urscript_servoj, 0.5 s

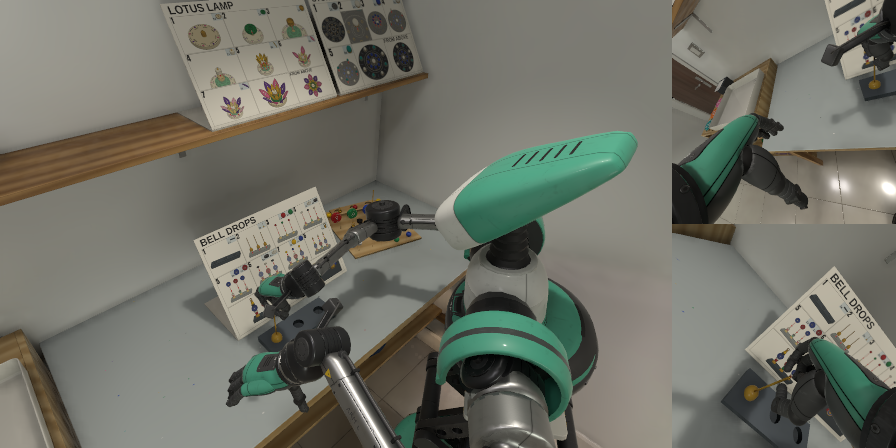R joints 86 11 -82 90 34 -102 87, 557 23 120, 8 -12 -99, 94 -31 11, 10, tips 18 29 106, 17 65 108, 7 44 73, -10 40 65, -22 40 58. L joints 51 98 -25 136 81 -71 45, 415 299 231, -1 0 -100, -100 0 1, 96, tips 15 12 123, 21 -106 124, 4 -106 125, -13 -107 122, -28 -104 102. Torso joints 221. Base. Camera 180 654 883, 26 -78 -56, -95 -31 0
servoj([1.5004, 0.1956, -1.4229, 1.5754, 0.5899, -1.7841, 1.5209]) # right
rq_move(229) # right
set_thumb([0.018, 0.029, 0.106]) # right
set_index([0.017, 0.065, 0.108]) # right
set_middle([0.007, 0.044, 0.073]) # right
set_ring([-0.010, 0.040, 0.065]) # right
set_little([-0.022, 0.040, 0.058]) # right
servoj([0.8922, 1.7111, -0.4418, 2.3756, 1.4180, -1.2373, 0.7900]) # left
rq_move(0) # left
set_thumb([0.015, 0.012, 0.123]) # left
set_index([0.021, -0.106, 0.124]) # left
set_middle([0.004, -0.106, 0.125]) # left
set_ring([-0.013, -0.107, 0.122]) # left
set_little([-0.028, -0.104, 0.102]) # left
set_torso([0.221])
set_base([0.000, 0.000, 0.0000])

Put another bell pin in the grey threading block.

servoj([1.5412, 0.3364, -1.3715, 1.7425, 0.6515, -1.8480, 1.5148]) # right
set_middle([0.007, 0.044, 0.074]) # right
set_ring([-0.010, 0.040, 0.066]) # right
set_little([-0.021, 0.040, 0.059]) # right
servoj([0.8920, 1.7062, -0.4383, 2.3755, 1.4165, -1.2431, 0.7910]) # left
